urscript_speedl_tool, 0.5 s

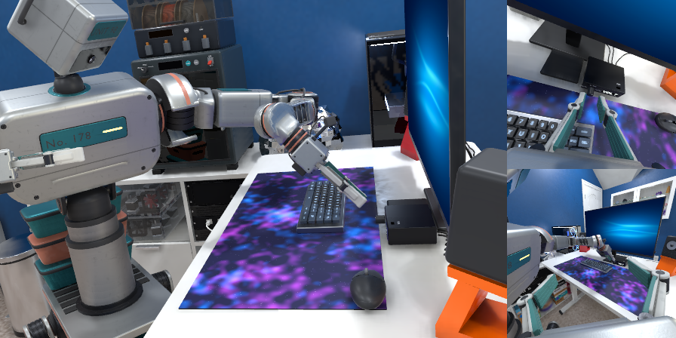R -383 216 965, 87 7 49, 50 -17 -85, 144. L 191 426 1089, 65 72 -25, -20 -15 -97, 28. Camera 504, -4 29 96, 99 12 0

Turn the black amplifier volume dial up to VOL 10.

speedl(in_tool([0.000, 0.000, 0.000, 0.00, 0.00, 0.00]), a=5) # right
rq_move(0) # right
speedl(in_tool([0.007, -0.002, 0.055, 0.02, -0.21, 0.00]), a=5) # left
rq_move(206) # left
